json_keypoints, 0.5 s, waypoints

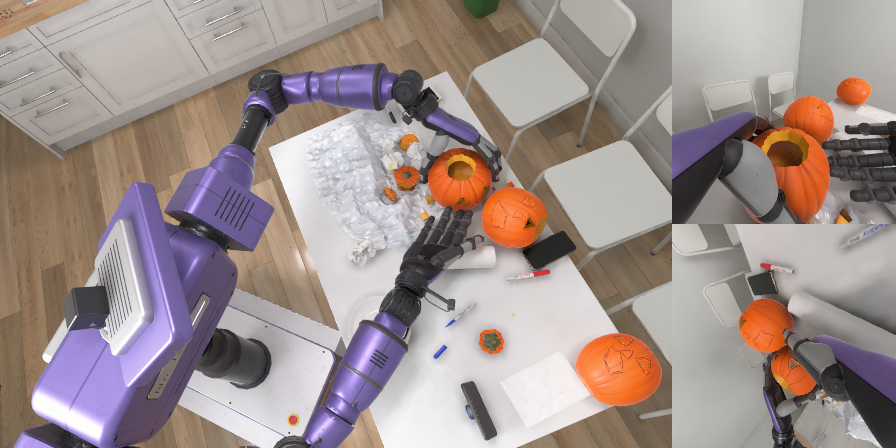R 630 646 225, -7 91 42, 21 42 -88, 29, tips 97 182 130, 42 222 198, 7 252 195, -26 222 197, -68 210 155. L 598 804 92, 20 -55 -81, -94 -35 1, 168, tips 18 19 213, 36 -202 206, 5 -201 208, -22 -194 207, -48 -187 176. Camera 754 65 1489, -30 30 -91, 90 40 -17
{"right": {"points": [638.7, 537.1, 175.4, 625.0, 635.5, 247.0, 635.1, 656.2, 203.7], "thumb": [97.3, 181.9, 130.2], "index": [41.8, 222.2, 197.8], "middle": [6.9, 252.2, 194.7], "ring": [-25.9, 222.5, 196.7], "little": [-67.7, 210.2, 155.0]}, "left": {"points": [574.3, 870.6, 189.9, 509.6, 771.6, 93.6, 685.8, 837.3, 91.4], "thumb": [18.4, 19.2, 212.5], "index": [36.0, -201.6, 205.6], "middle": [4.6, -200.5, 208.4], "ring": [-21.7, -194.5, 206.6], "little": [-48.0, -187.2, 175.7]}}

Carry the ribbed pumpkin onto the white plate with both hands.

{"right": {"points": [632.1, 541.4, 195.2, 621.6, 636.1, 272.1, 630.2, 658.7, 230.3], "thumb": [97.1, 182.2, 129.9], "index": [41.8, 223.2, 196.7], "middle": [6.3, 250.0, 196.6], "ring": [-26.3, 223.6, 196.6], "little": [-67.6, 210.1, 155.2]}, "left": {"points": [576.0, 866.8, 216.4, 511.1, 769.7, 118.4, 687.9, 833.6, 118.3], "thumb": [26.0, -9.8, 218.6], "index": [36.2, -182.6, 212.6], "middle": [6.7, -189.5, 211.4], "ring": [-21.9, -191.7, 207.0], "little": [-49.1, -191.8, 172.3]}}
